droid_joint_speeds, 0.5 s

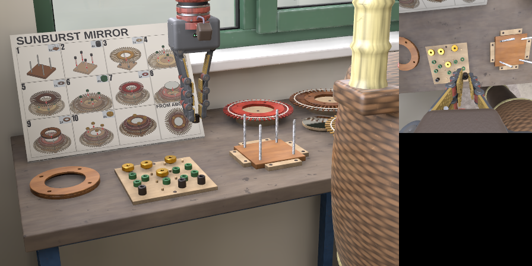R joints -41 14 41 99 1 25 38, 394 319 146, 0 1 -100, 4 -100 -1, 13. Torso joints 320. Camera -647 569 474, 92 -23 -33, -25 -97 -3

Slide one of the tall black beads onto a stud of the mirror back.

[0.46, 0.02, -0.01, -0.02, 0.00, 0.01, -0.47, 0.93, 0.000]
